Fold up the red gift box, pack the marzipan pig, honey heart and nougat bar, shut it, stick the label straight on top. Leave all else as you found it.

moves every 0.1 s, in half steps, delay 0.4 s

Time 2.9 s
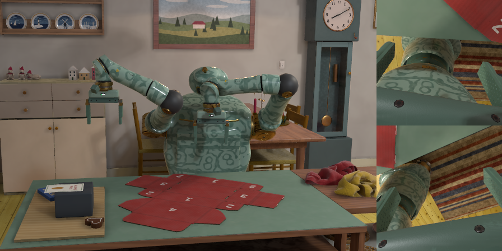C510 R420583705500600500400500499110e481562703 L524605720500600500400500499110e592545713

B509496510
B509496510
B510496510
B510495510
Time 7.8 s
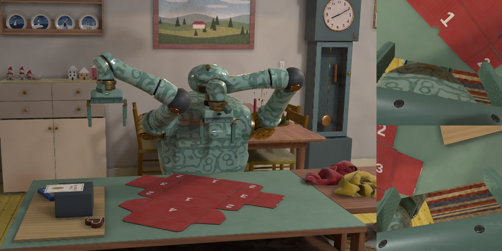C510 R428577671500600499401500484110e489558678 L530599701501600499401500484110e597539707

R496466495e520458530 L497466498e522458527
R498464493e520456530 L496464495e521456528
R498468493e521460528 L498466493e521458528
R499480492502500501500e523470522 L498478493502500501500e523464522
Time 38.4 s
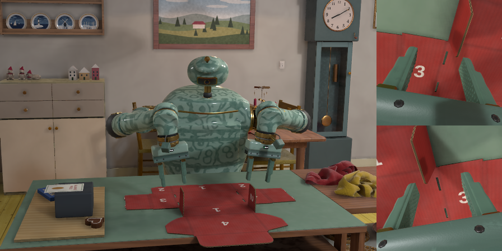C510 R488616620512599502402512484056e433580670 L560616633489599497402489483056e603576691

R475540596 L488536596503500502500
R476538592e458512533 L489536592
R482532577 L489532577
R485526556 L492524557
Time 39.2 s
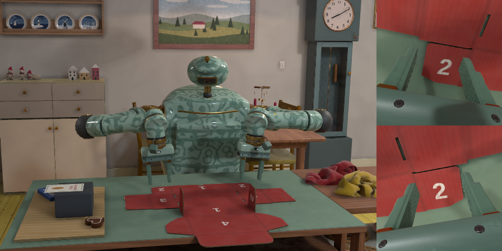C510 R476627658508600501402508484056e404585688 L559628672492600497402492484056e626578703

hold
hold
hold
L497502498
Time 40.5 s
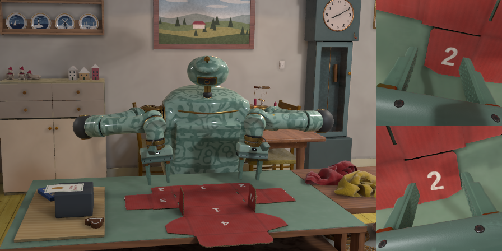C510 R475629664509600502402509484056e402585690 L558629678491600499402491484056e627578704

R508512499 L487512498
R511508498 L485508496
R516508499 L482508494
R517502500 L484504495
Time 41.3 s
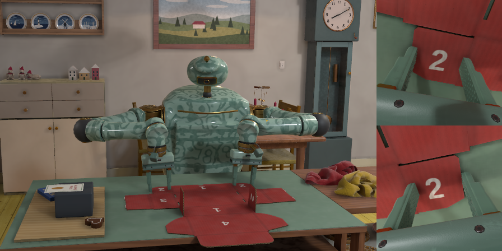C510 R475636665507600501402507483058e403588689 L553635678493600498402493483057e622581700

R516470499 L482468494
R517472500 L479472494
R520476500 L475476494
R507488498 L488486496
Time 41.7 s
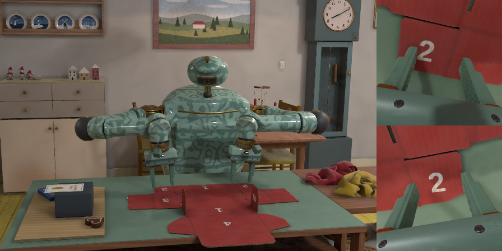C510 R478631665508600501402508483056e404586687 L551631678492600498402492483056e621578699

R479504494 L516500499
R464522491 L533520502
R464540491 L535540504e556542532
R473550492 L526550502e547546528
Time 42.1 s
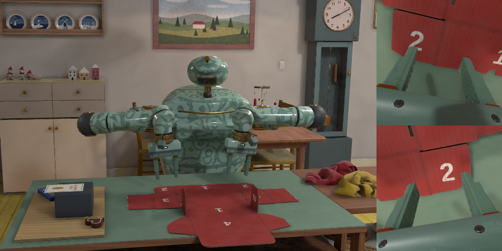C510 R482624666508600502402508483056e407581685 L547625677492600498402491483056e617573698

R482550494 L517550498
R488538496 L508536499
R492520497
hold
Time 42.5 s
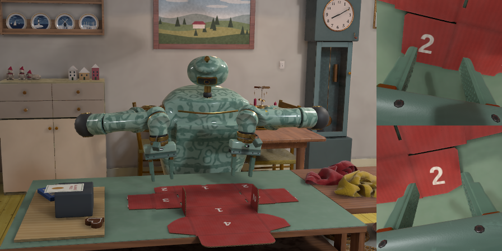C510 R477627665509600502402509483056e403584688 L552628678491600498402491483056e622576700

hold
L498504496
R501506498 L501506496
R508508499 L504508495500502500500
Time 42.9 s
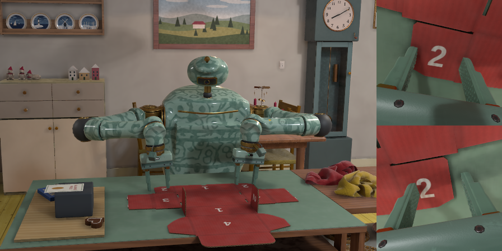C510 R474634665508600502402509483056e401588690 L555635679491600498402491483056e625582702

R513510500501502498500 L506508495
R513510500 L508508493
R511510498 L503510492
R513508500500500500500 L495510494
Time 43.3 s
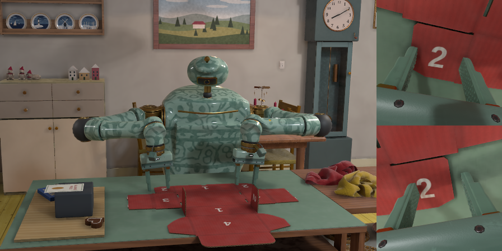C510 R474635665508600502402508483056e401588690 L555635679492600498402491483056e625582702

R516508499 L489510494502502501500
R516508499 L485508494
R516504499 L485504494
R511496498 L486494495
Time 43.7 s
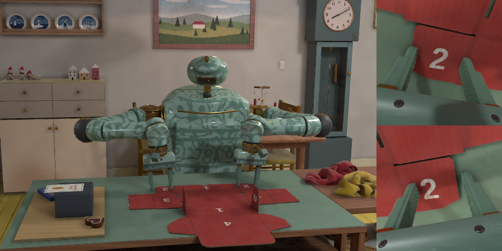C510 R477635665508600502402508484057e403588689 L556635678492600498402492484057e626582702

R510486497 L490482497
R507474498 L490470497
R508470499 L485466496500500500500
R514472501 L480470493
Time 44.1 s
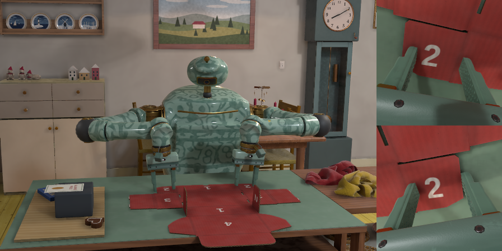C510 R479635666507600502401507485057e405588686 L555635678492600499402492484057e624582701

R517474500 L479474492
R520478500 L476476495
R507488498 L491486496
R479504494 L516502499
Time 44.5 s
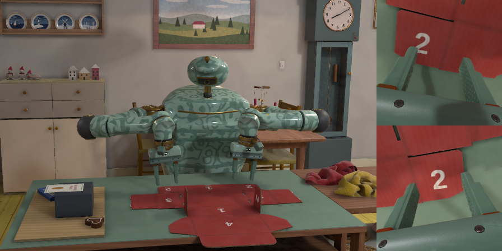C510 R482629666508600502402509484056e407585685 L552628677492600499402491484056e622577700

R464522491 L532520501
R464538491 L533538502
R470544493 L526548502
R479542494 L518548499
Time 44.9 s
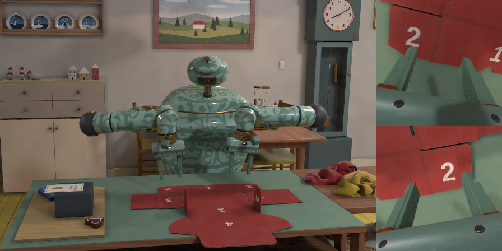C510 R485625666509600502402509484056e409581683 L550624677492600499402491484056e619573699

R488532496 L508534499
L501518498
L500506497e524512518
hold
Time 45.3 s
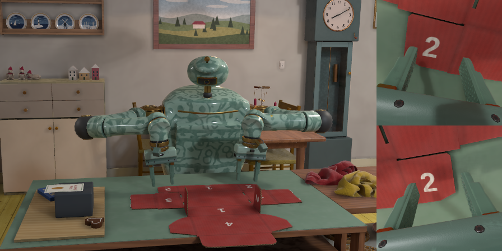C510 R478632665509600502402509484056e404585688 L557632678491600499402491484056e625578702

hold
hold
R504508498500502500500 L503506492
R511510498 L508508489500502500500
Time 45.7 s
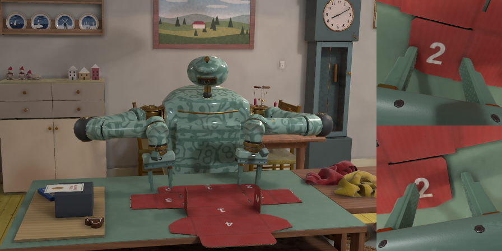C510 R477634665509600502402509484056e403587689 L558635678491600499402491484056e626582703

R516512499501504498500 L511510488500504500500
R516510499 L510510490
R513508500 L500510493500502500500
R514508498 L492510494
R516508499e526502479 L486508495
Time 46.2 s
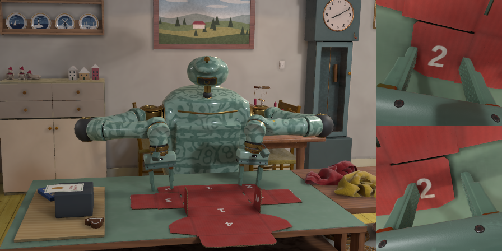C510 R478635665508600501401508485056e404588688 L558635678491600499402491485056e627583704

R514506498 L485506494
R514502498 L486498495
R510494497500500497500 L491488496
R507482498 L490474497
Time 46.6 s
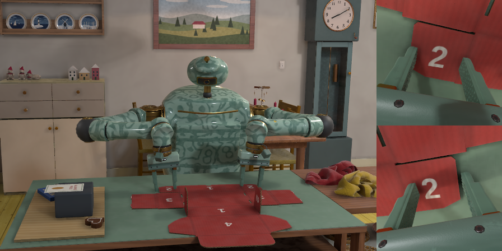C510 R481635666508600502401508487057e406588686 L559635676492600499401492487057e627583704

R508472499 L487468498
R511470498 L482468494
R516472499 L479472494
R518476499 L476476495
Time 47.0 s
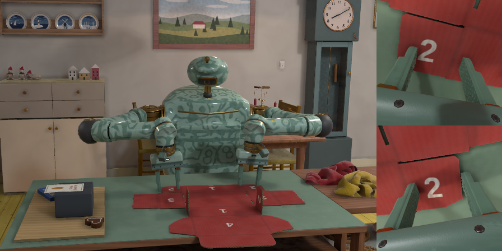C510 R484635666508600501401508487056e408588684 L558634676492600499401492486056e626582702

R516482499 L479480494
R494496495 L502494497
R470512493 L527510500
R463530492 L536530502
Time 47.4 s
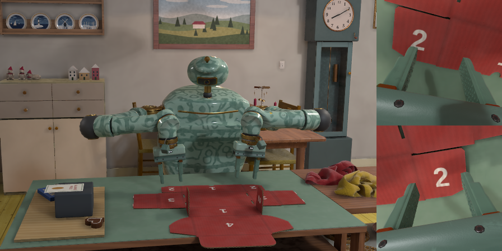C510 R487628666509600501401509487056e410583682 L554627676491600499401491487056e623576701

R466542495 L532544501
R475544494 L520550500
R484536495 L513544500e529538524
R492522497 L506526499
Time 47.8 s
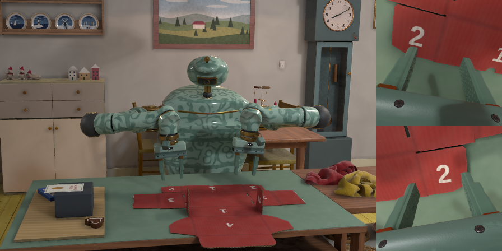C510 R487625666509600501401509487056e409582683 L554624675491600499401491487056e623575702

hold
hold
hold
R510506500500504500500 L511504486500504500500
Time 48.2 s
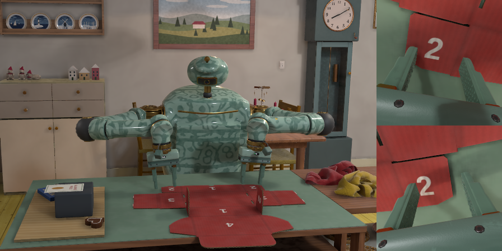C510 R480634666509600501401509487056e405587687 L560634676491600499401491487056e628582705

R520508500500506500500 L521508478500508500500
R517514498500504500500 L516514485
R507520498 L503518492
hold
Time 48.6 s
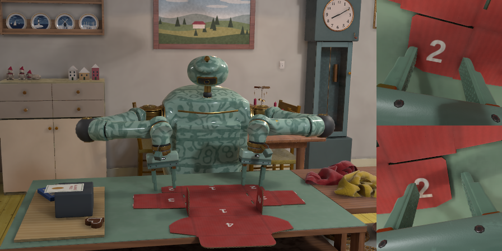C510 R480634666509600501401509487056e405587687 L561635676491600499401491487056e628583705

R498516499
hold
hold
R498514499 L498506496
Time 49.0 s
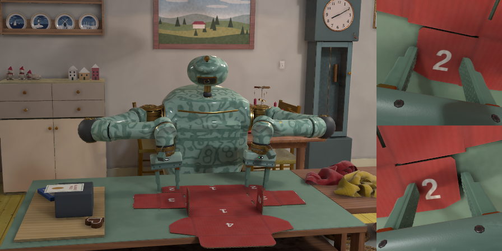C510 R483635666508600500401508490056e408588685 L564636674491600499401491490056e630584706

R500512497 L500498497
L505498496
L507504498
L504512498
L500516497
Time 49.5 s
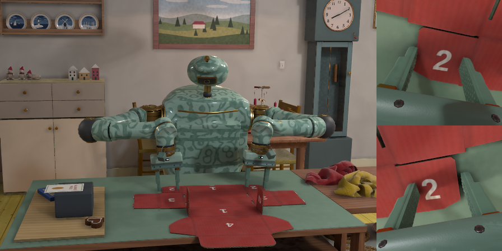C510 R483636666507600500401507490056e408588684 L564636674492600499401492490056e629584706

R498512499
hold
hold
R503512500 L494510495
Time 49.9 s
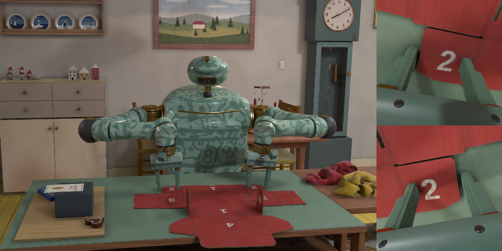C510 R483636666507600501401507490057e408588684 L566636674491600499401491490056e631584707

R507510500502502497500 L491508496
R510510500 L486508495
R513508500 L485506494500502503500
R513508500 L486506495
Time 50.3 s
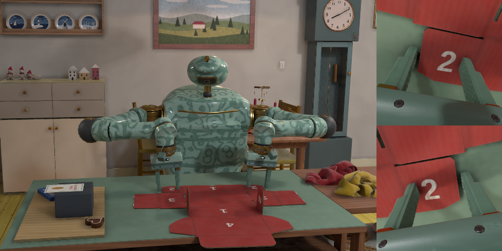C510 R483635666507600500401507490056e408588684 L566636674492600499401492490056e631584707

R514504498 L486502495
R516494499 L484488495
R517480500 L480472497
R523466502 L471462498
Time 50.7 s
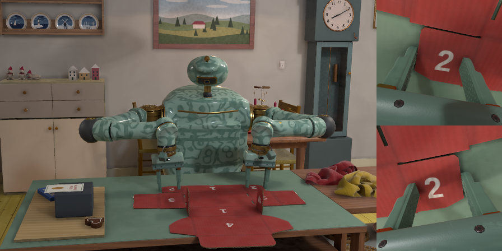C510 R484636666507600501401507491057e409587683 L564636674493600499401493491057e629584706

R530462503 L464460498
R538468503 L456466495
R538480503e539484474 L458478496
R513500500 L484498498
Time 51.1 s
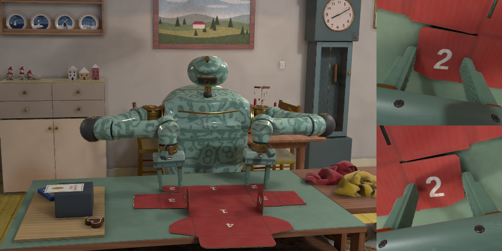C510 R485633666506600501401506491058e410585683 L564633674494600499401494491058e629581705

R482518494 L515518496
R465530494 L528530499
R465542496 L529542502
R475544496 L523548500
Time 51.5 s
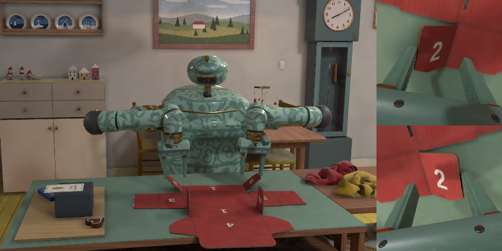C510 R489624667506600500401506491058e415580680 L560624673495600499401494491058e624574702

R485538494 L514542498
R491524496 L505526496
L500510497
hold
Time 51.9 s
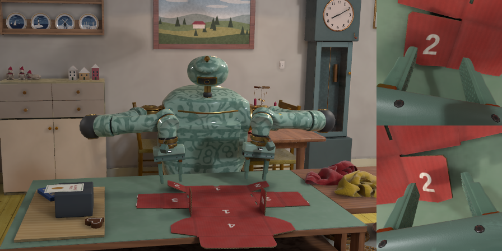C510 R486628666508600501401508491056e409585683 L563628674492600499401491491056e629579706

hold
R502500497500502500500 L505496494
R510496497 L513490490500502500500
R517500498500504500500 L520498487500504500500
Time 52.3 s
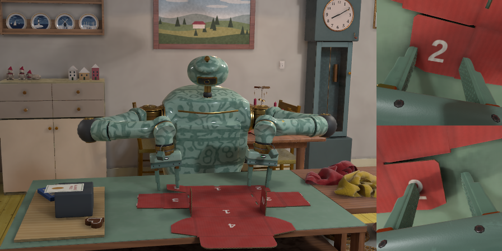C510 R483634666509600501401509491056e407587685 L566635674491600499401491491056e631583707

R522506497 L520510483500504500500e526518525
R515508496500502500500 L511518486
R507508498 L500520493
R507506498 L490512497
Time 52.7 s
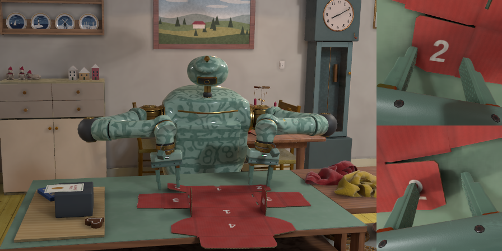C510 R484633666509600501401509492056e408587684 L568633674491600499401491492056e632582708

R510506497 L484510498
R512506497 L484508495
R512504497 L481508496
R514504498501500498500 L480508497
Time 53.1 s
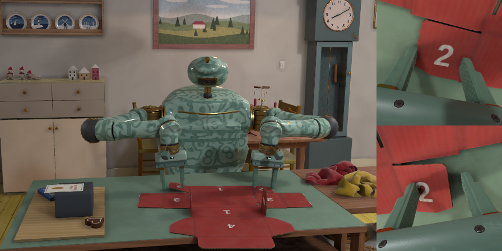C510 R488634666508600500401508493056e411587682 L571635671491600499401491493057e633585709

R516504499 L478508496
L482498497500502503500
R507506498 L487486498
L490478497
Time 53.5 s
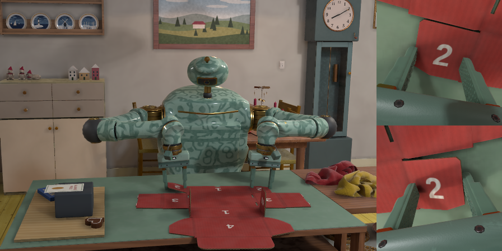C510 R490634666508600500401508494057e413587680 L568635671492600499401492493057e631584707

L490478497
L492488497
hold
hold
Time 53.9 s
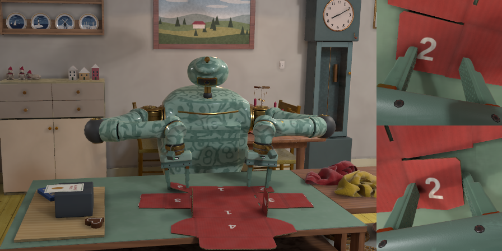C510 R492634666508600501401508494056e415587679 L565634671492600500400492494056e629583705

L510498493500500513500
L524494491500502527500
L533494490499502534500
L531494488499502534500
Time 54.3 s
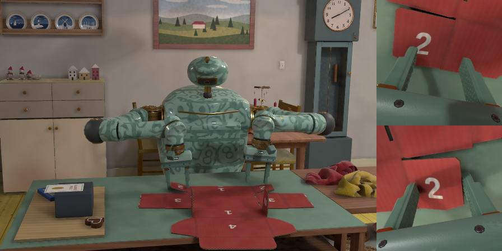C510 R492634666509600501401509494056e415587679 L564630671491600499401491494056e629581705

L528498489499504532500
L526504489498504529500
L514518491500502520500
L502528494
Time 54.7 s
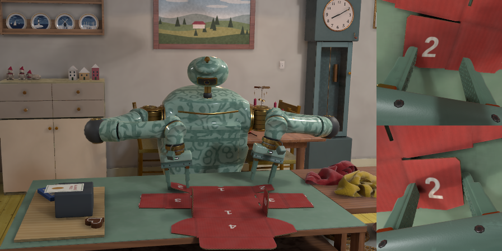C510 R492634666509600501401509494056e415587679 L569629670475597499403475495056e636586712

L490522497
L482510497
L482504497
R500502497500502500500 L482502497
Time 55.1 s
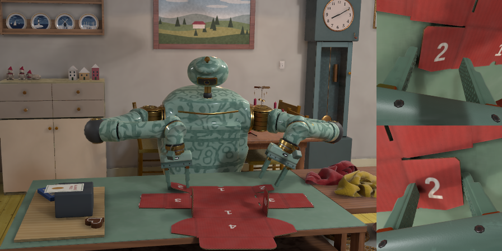C510 R492634666509600501401509494056e414587679 L574629669456590499410456498056e642592721

R506494495500504500500 L480496497
R516488495501506498500 L477490498
R516494495 L478494499500500503500
hold
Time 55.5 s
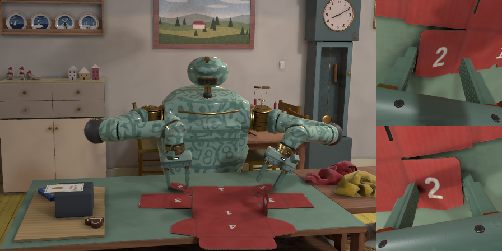C510 R492634666509600501401509494057e415587679 L572632668455589499411455498057e641594720

hold
hold
hold
hold
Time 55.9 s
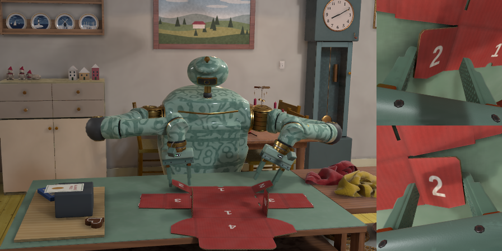C510 R494631666508600500400508497057e416585678 L569630668456590498410456497057e640592718

R511488496
R525470494500500497500
R536462495501500486500
R542460497501500476500
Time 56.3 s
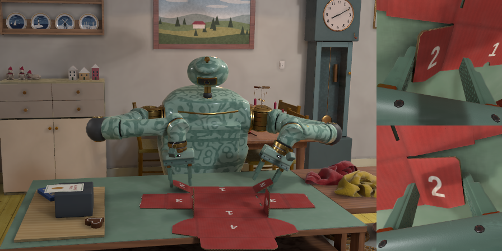C510 R494632666509600500400509497057e417585678 L568630668455589499411455497057e640593718

R546468499503500470500
R551476498502500467500
R551488498501500466500
R550500500501500466500e515538494
